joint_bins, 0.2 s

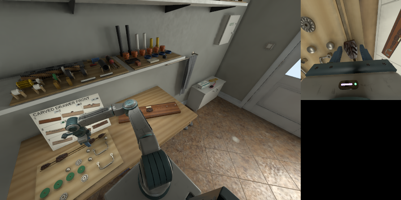R joints 24 93 86 98 -93 87 -3, 557 201 31, 0 0 -100, 97 -24 0, 54. Torso joints 587. Base. Camera -14 94 765, 55 -50 -67, -67 -74 0

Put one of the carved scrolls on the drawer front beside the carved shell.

128 127 128 128 129 128 128 64 127 128 128 128
